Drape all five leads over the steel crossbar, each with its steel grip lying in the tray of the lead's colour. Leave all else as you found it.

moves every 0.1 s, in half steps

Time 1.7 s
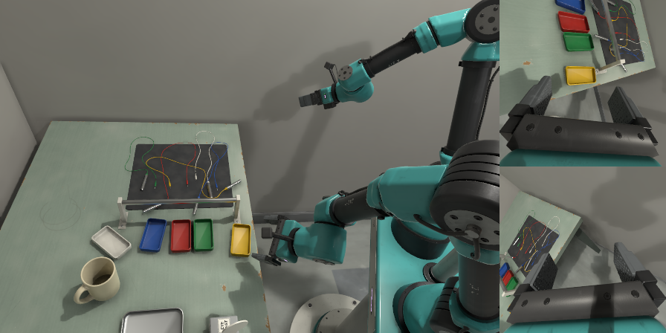C545 R573668511430560538562525575094 L531689371437564544528465590094

R500500500500500500460 L500500500500500500460
R483502488502494498460 L497492490494498501460
R453506471502486498460 L492478477486494501460
R429510453504480496460 L487464455480488504460
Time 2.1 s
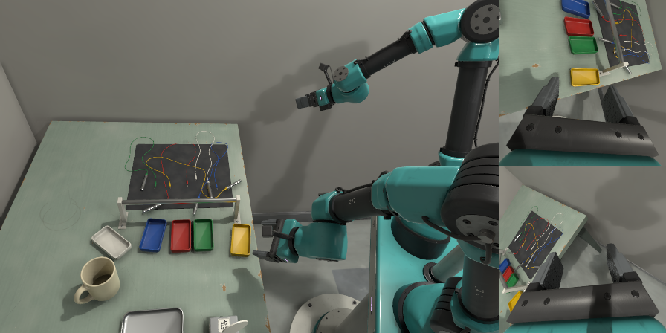C545 R567669506428561534557523579068 L530685367435566538525472593068

R414512443506474495468 L485454429477482506468
R409512439506472495500 L482452409479480506500
R407514439504470496500 L481454399481478506500
R409514439504470496500 L483458395482476504500
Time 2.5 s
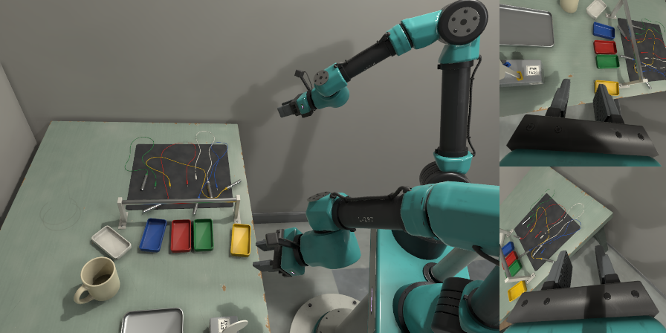C545 R547672493425563520539518590041 L526675347427567516510488599041

R409514439506472497500 L487460395482476502500
R409514439506472497500 L488462401484478500500
R409514437504470498500 L489466413486482499500
R411514439504470498500 L494476442490488499500
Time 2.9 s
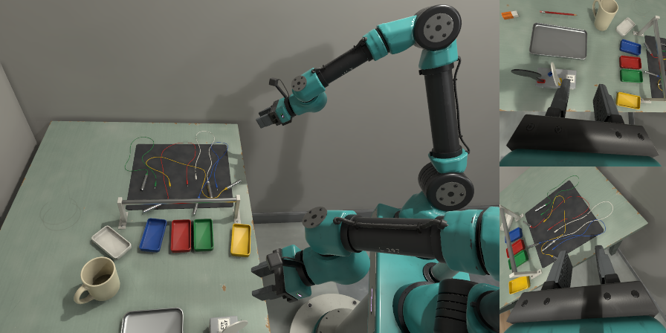C545 R527676479423564506519514597041 L524667327426567497495499600041

R409516437504468498500 L497490474
R411518439504470498500
R411518437504470500500
R413518439504470500500
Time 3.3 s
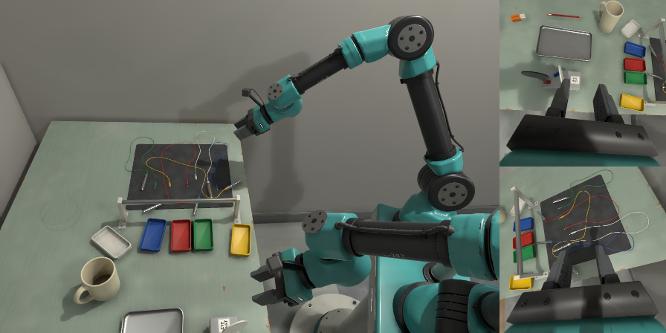C545 R508681466425565490496511599041 L524666325426567496494500600041

R411520437504468500500 L500500500
R413522435504468500500
R415522437504468500500
R415524437504468502500
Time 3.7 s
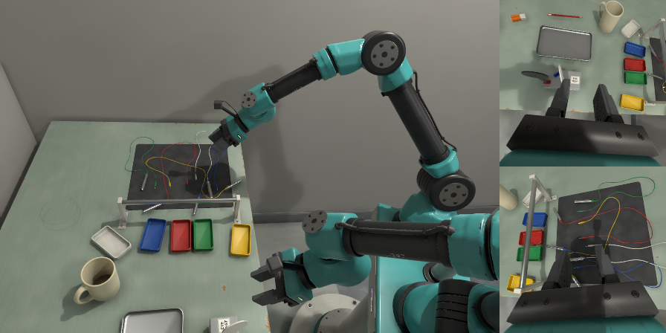C545 R489686452430566474472508596041 L524666325426567496494500600041

R415528435502468502500
R419532434502468502500
R421532438502466504500
R421536434502466504500
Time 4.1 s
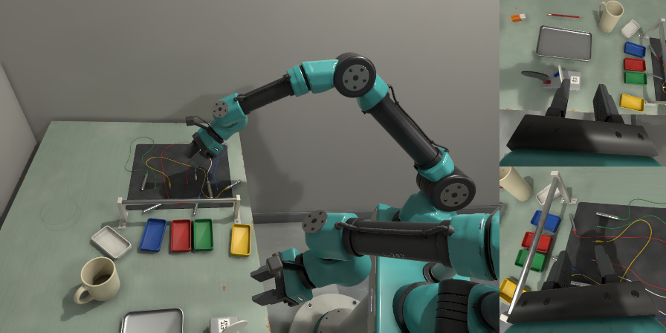C545 R471693437437566458449505586041 L524666325426567496494500600041

R423540436502466504500
R427544435502466504500
R431550435502466504500
R441552438502470504500
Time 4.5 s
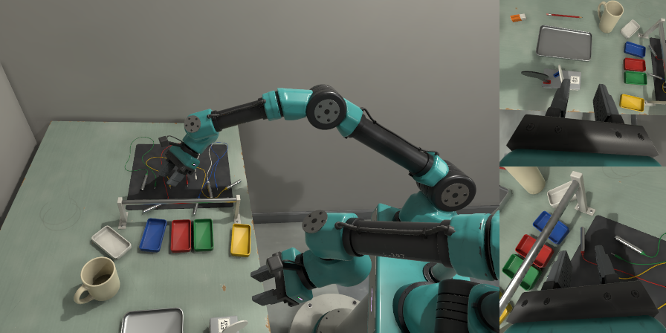C545 R455703422449566445428502569041 L524666325426567496494500600041

R452552447502474504500
R470536467502482504500
R486516485
hold
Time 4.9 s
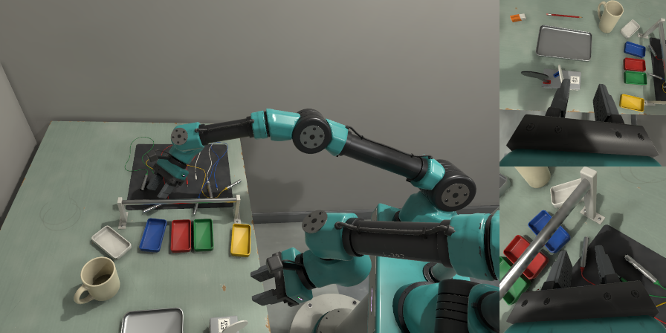C545 R450709416454566441421500561041 L524666325426567496494500600041

R500500500
R500500502500500500488
R493510491500498500500
R481526474498496500500
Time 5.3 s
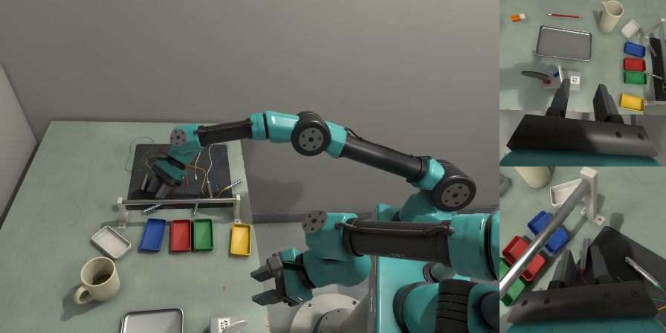C545 R449711415454566440420500561029 L524666325426567496494500600041

R481538470498496500500
R486544481500496500500
R493538491
R498528496
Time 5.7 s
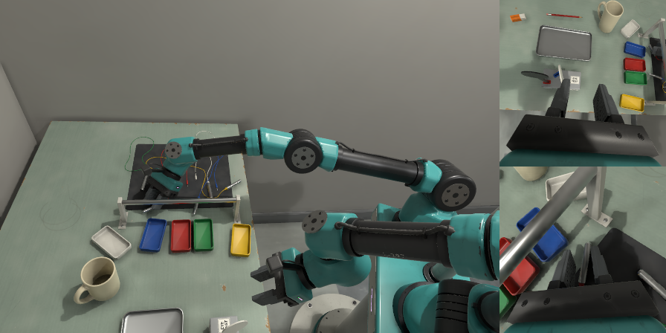C545 R446719411456566439419500559029 L524666325426567496494500600041

R498512500
R500508500
hold
R500500500500500500472
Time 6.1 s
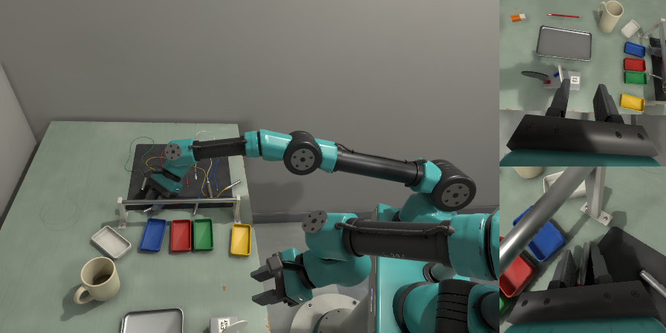C545 R446721411456566439419500559028 L524666325426567496494500600041

hold
hold
hold
hold
hold
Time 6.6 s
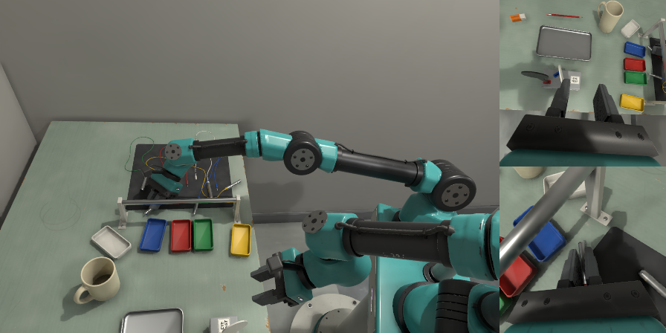C545 R446720411456566439419500559011 L524666325426567496494500600041

R501474506496506502500
R501444514490512503500
R504414522486520505500
R506406523485528506500
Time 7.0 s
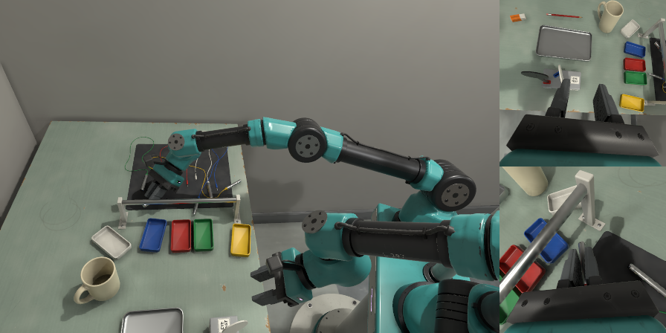C545 R446710413449561439425502566011 L524666325426567496494500600041

R510406517485532506500
R511426505485534506500
R509444491487534507500
R508458483489534507500
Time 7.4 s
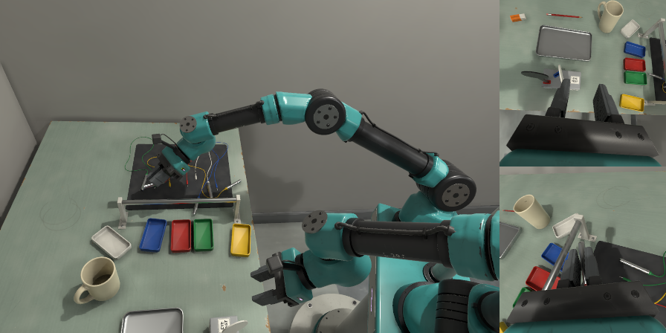C545 R448693415431551448443507582011 L524666325426567496494500600041

R507470471488536505500
R506478463488536503500
R503488455490538501500
R501492454492538501500
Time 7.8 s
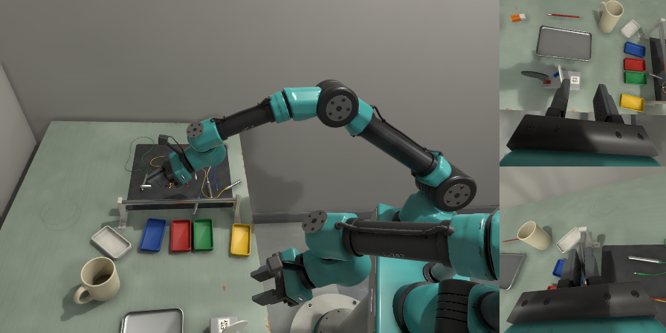C545 R450688407418545466468513594011 L524666325426567496494500600041

R501498448492536501500
R500504446492536499500
R498508444492538499500
R496508442492538499500
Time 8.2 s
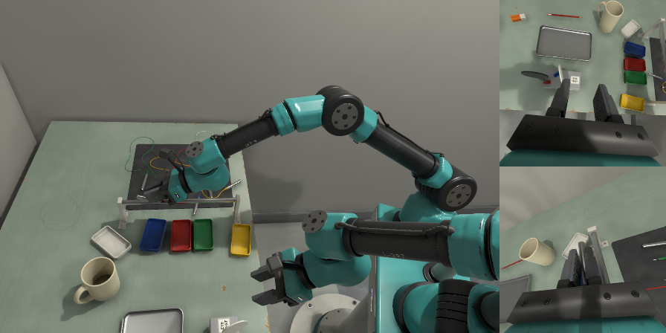C545 R449689396411544487496519598011 L524666325426567496494500600041

R496510440494538497500
R494512440494536497500
R496516438494536497500
R498516444493536495500
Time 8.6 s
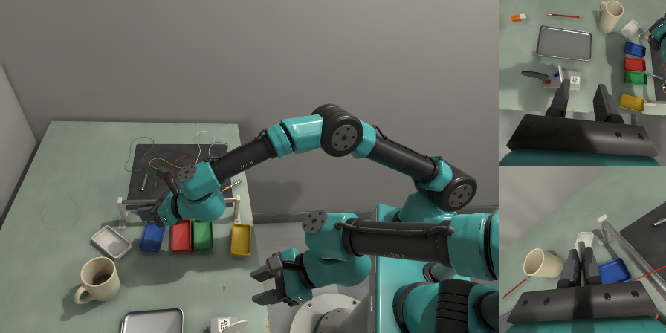C545 R448691382412547511524524594011 L524666325426567496494500600041

R507518451493536493500
R514518460493538491500
R521518474495538490500
R527518489497536488500
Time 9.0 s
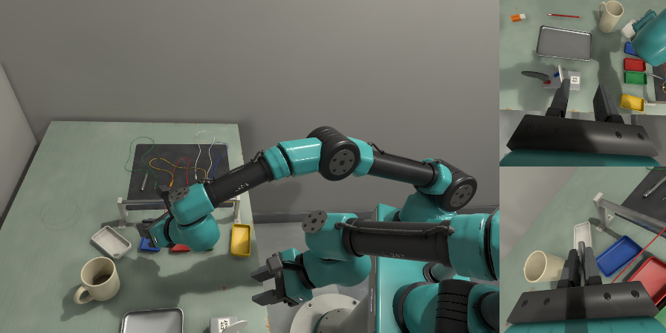C545 R450695374420552529548526584011 L524666325426567496494500600041

R534518500499536488500
R540518514499536488500
R547524523499536488500
R552528533501536488500
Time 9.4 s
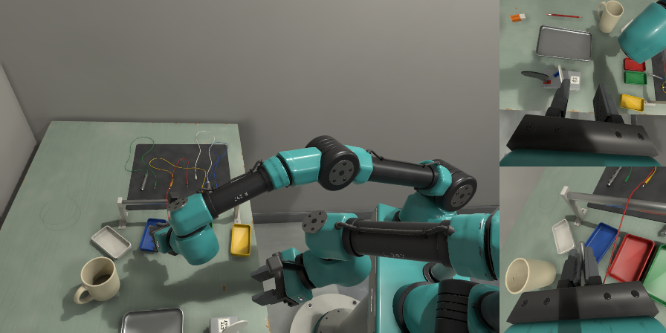C545 R460700376438560551573521564011 L524666325426567496494500600041

R555534541501536488500
R555540545501536488500
R547542541501532488500
R536542534501528490500
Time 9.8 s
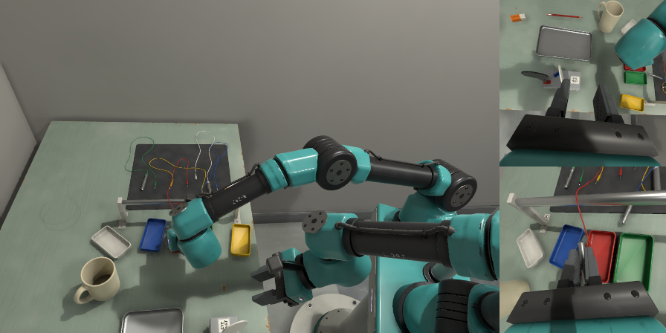C545 R471708385459564565589513544011 L524666325426567496494500600041

R518526522501516494500
hold
R500500500500502500500
hold
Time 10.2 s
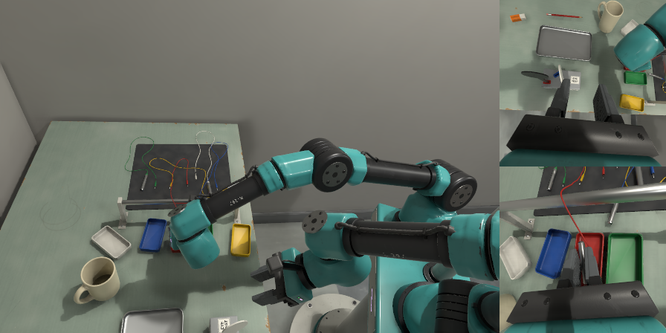C545 R474711388466565568593511536011 L524666325426567496494500600041

hold
hold
hold
R500506504500510500500
R503514508500520500500
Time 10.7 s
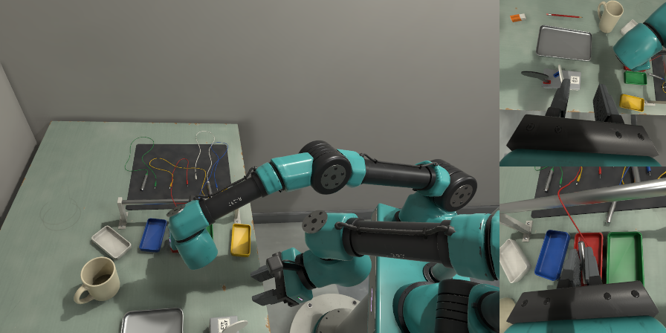C545 R474712388470565569594511531011 L524666325426567496494500600041

R501526512500524500500
R501532512500522500500
R501534510500514500500
R499524506500506500510
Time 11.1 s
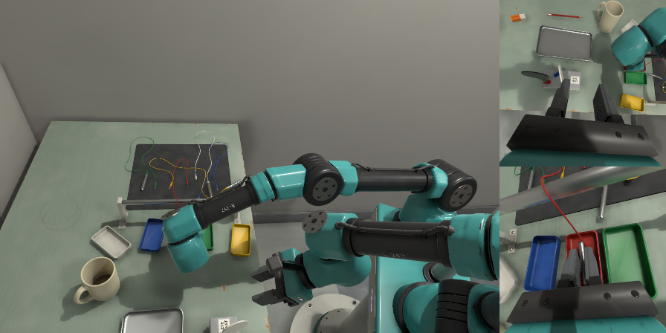C545 R474719390479565573598510519011 L524666325426567496494500600041

R498512502500502500509
R500504500
hold
hold
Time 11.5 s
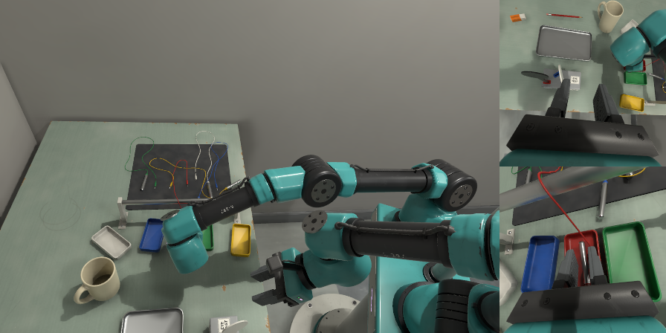C545 R474720390479565573598511518020 L524666325426567496494500600041

hold
hold
R510466501498500500500
R521432504498502498520
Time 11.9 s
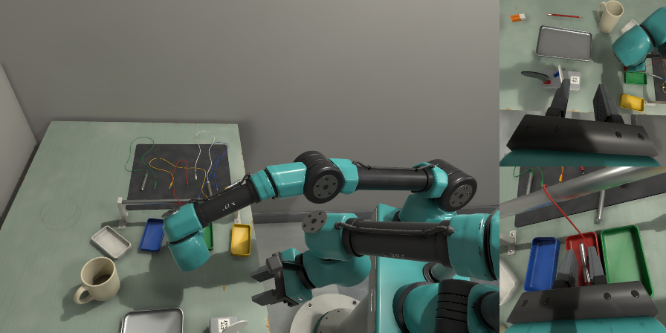C545 R476715391479566572598511518021 L524666325426567496494500600041

R531408511496502498500
R540410522496502496500
R550410539494502497500
R556426554493502495500
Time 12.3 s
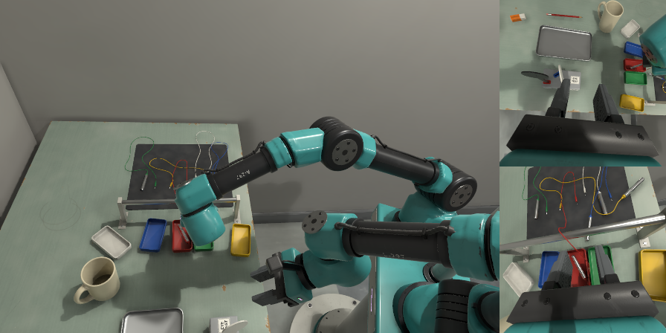C545 R485696397481569570598509517040 L524666325426567496494500600041

R561438568495504494500
R564452576495504494500
R565460582494504497500
R565466588494504497500 L498500504500498500500
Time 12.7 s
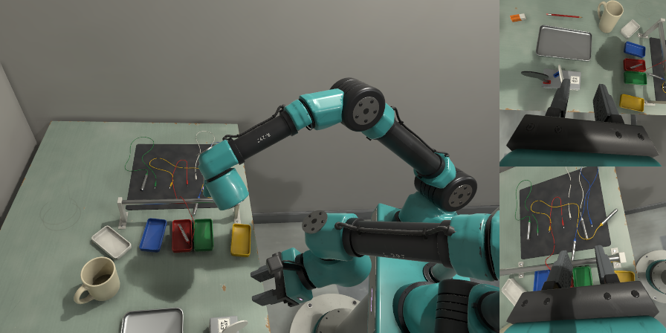C545 R499685414485572568599507514040 L524666325426567496494500600041

R565470588493504495500 L487506528500492498500
R565474588495504494500 L473512553502486498500
R565476586495504494500 L463514572502480496500
R565476586494504497500 L458516581502478496500
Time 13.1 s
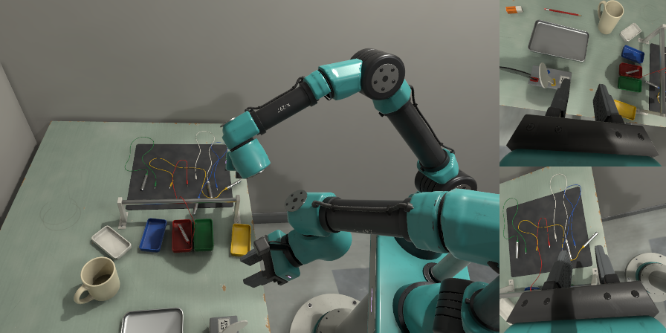C545 R514680432489575565599505512040 L517669338429569488482499598041

R566476590494502497500 L455518589502476496500
R567478585496502496500 L457518587502476496500
R567478587496504496500 L457520589502476496500
R567478585494504497500 L459520589502476498500
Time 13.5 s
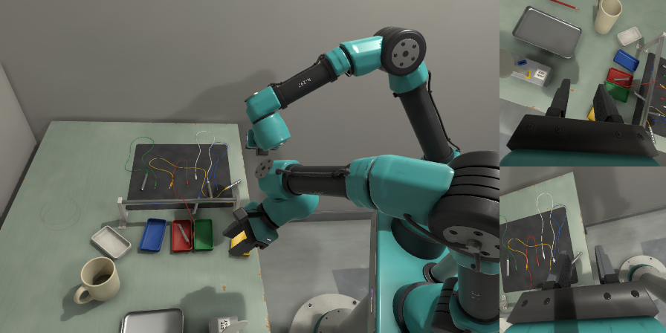C545 R528675451491578562599503510040 L508673357434571476464499593041

R567480585494504497500 L459520591502476498500
R567480585496504496500 L461520589504476496500
R567480583496502496500 L461522587504476498500
R567478583494502497500 L461522591502476498500
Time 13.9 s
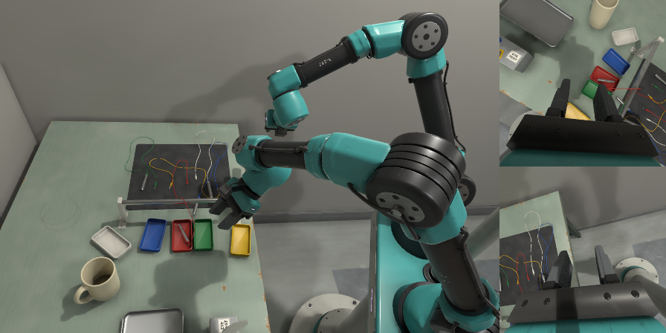C545 R543670470494581559600501508040 L499678377442574466447498585041

R562482576496504496500 L461524591502476498500
R551486561496502498500 L463524588504476498500
R530492537 L463526588504474498500
R509496513 L463528590504474498500
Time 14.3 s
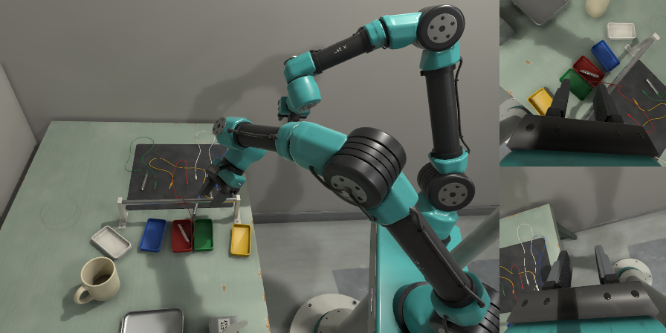C545 R552668481496582557600501507040 L491683397451576457431497573041

L465532588504474498500
L469536586504474500500
L471546584506472499500
L474554579506470499500
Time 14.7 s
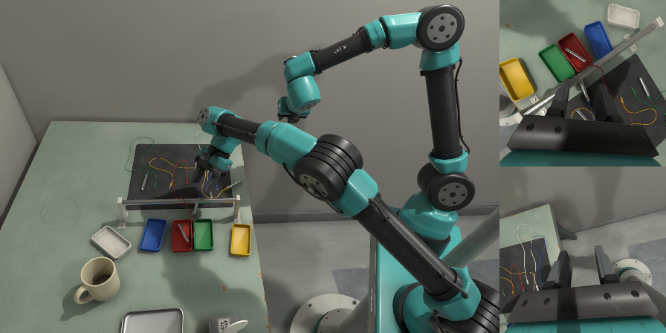C545 R552667481496582557600501507040 L484692416463578450417496556041

L480564562506468501500
L488572539506468501500
L495570507506470501500
L499558486504476502500
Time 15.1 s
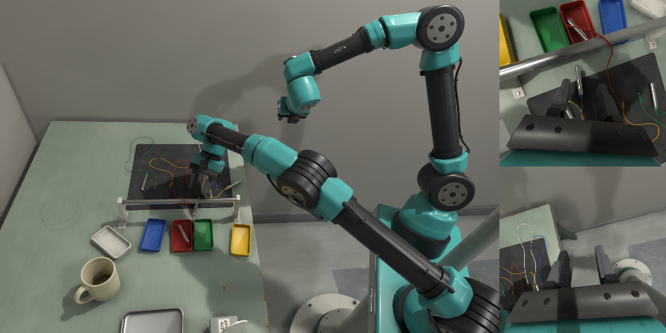C545 R552667481496582557600501507040 L482707421475580446406494535041

L501530486502486500500
hold
hold
hold
L493520487500498500488
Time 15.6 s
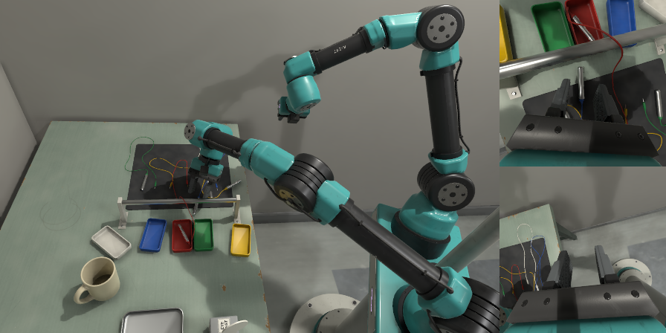C545 R552667481496582557600501507040 L483709420477581446405494531041

L487538475
L490544477500498500500
L495536488
L497528494
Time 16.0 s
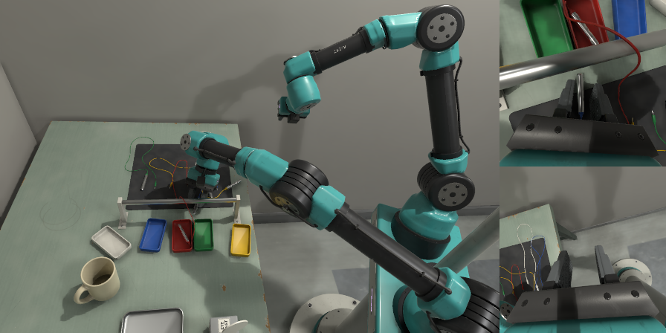C545 R552667481496582557600501507040 L480718416478581445405494529029

L500518498
L500510500
hold
hold
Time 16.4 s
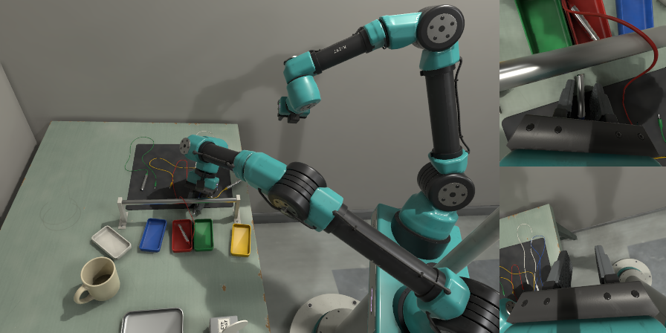C545 R552667481496582557600501507040 L480720416478581445405494530029

L500500502500500500472
hold
hold
hold
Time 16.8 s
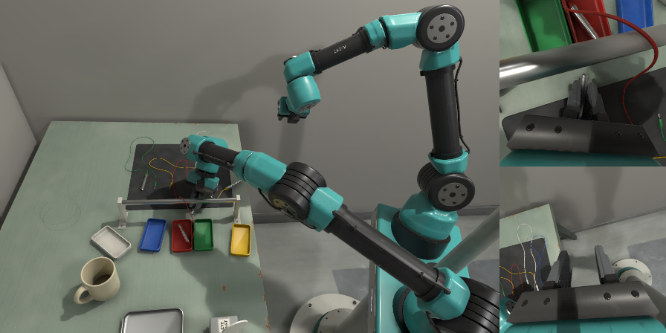C545 R552667481496582557600501507040 L480720416478581445405494530011

hold
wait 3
L498476504498506502500
L497448510499514506500
L494420519499524508500
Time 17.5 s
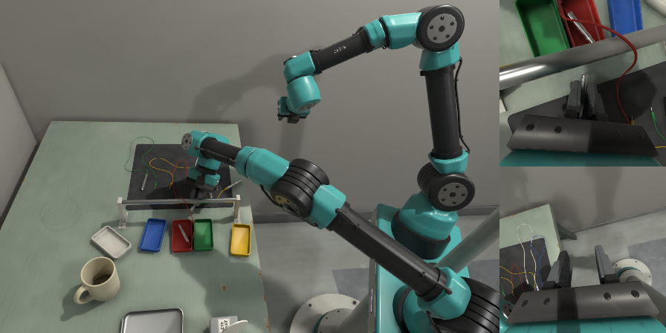C545 R552667481496582557600501507040 L480715417473580446406492534011

L488410521497530510500
L482412524497534512500
L478428518499534512500
L471440513499534512500
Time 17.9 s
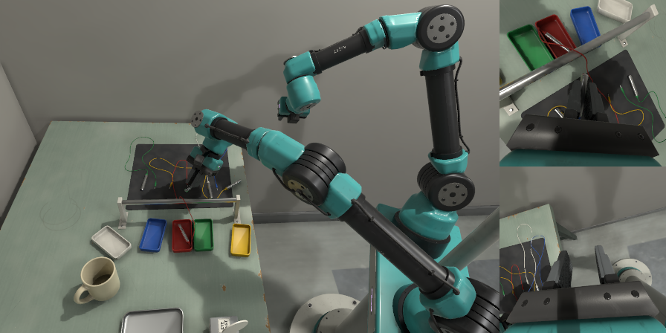C545 R552667481496582557600501507040 L476696422454576454419486556011

L467452508499536512500
L464466498499536512500
L461472490499534512500
L460482480497534512500
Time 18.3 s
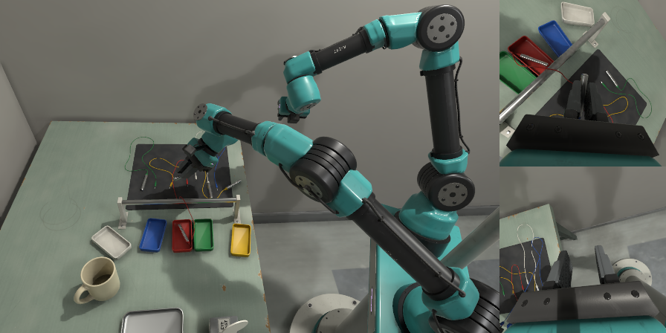C545 R552667481496582557600501507040 L468688422437571468438480576011

L459486474497536512500
L459492470497536512500
L460496466497534512500
L462500464497534512500
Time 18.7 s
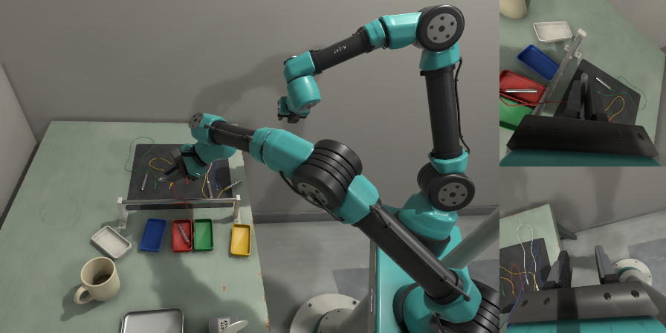C545 R552667481496582557600501507040 L459686415424563485463477590011

L464500464497534512500
L464500464497534512500
L464498462495534513500
L466500463495534513500
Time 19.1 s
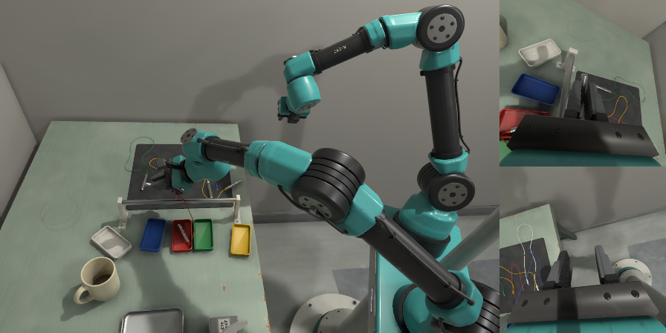C545 R552667481496582557600501507040 L452686408418557501486477596011

L468500463495536513500
L468504463495536511500
L470506465493534509500
L472508463493534509500
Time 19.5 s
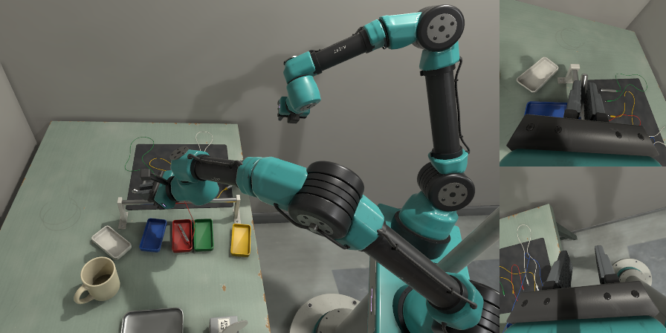C545 R552667481496582557600501507040 L444687400417550524517483597011

L472510461493536507500
L472516463490536505500
L474516464490536505500
L478516464490534503500
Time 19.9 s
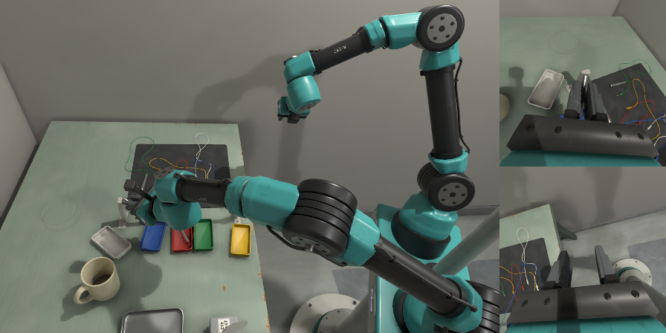C545 R552667481496582557600501507040 L439690391424549543544491589011

L480514464488534503500
L483514472488534501500
L485514471488534499500
L490512477486534499500
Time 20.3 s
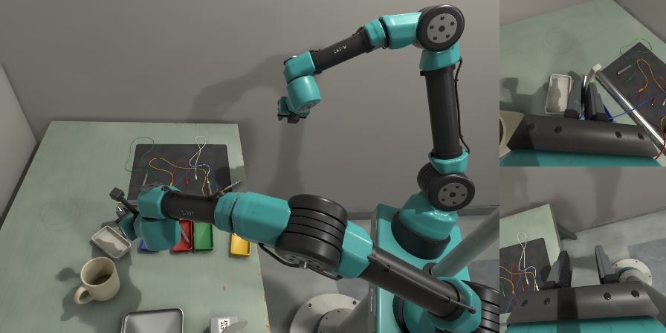C545 R552667481496582557600501507040 L435693384436553556566499575011

L494514481486534497500
L501514488485534495500
L509516491485532495500
L518518498483532494500
